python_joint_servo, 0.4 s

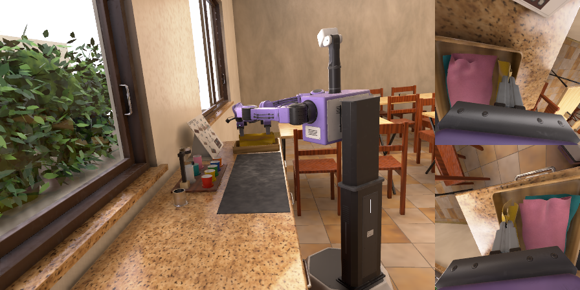R joints 97 -9 76 52 -66 -103 39, 613 49 109, 31 -23 -92, -75 53 -39, 2. L joints 91 29 87 53 -61 -78 -80, 722 200 109, 32 -23 -92, 75 -53 39, 2. Torso joints 791. Base. Camera -1128 1276 543, 88 -42 -23, -45 -89 -10
right.servo_j([1.695, -0.154, 1.334, 0.902, -1.150, -1.802, 0.679])
right.gripper.move(0.002)
left.servo_j([1.587, 0.500, 1.519, 0.928, -1.071, -1.357, -1.396])
left.gripper.move(0.002)
torso.move(0.791)
base.move(0.000, 0.000, 0.000)

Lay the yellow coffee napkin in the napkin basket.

right.servo_j([1.644, -0.146, 1.361, 0.939, -1.087, -1.768, 0.696])
right.gripper.move(0.001)
left.servo_j([1.572, 0.546, 1.484, 0.996, -1.050, -1.480, -1.320])
torso.move(0.789)
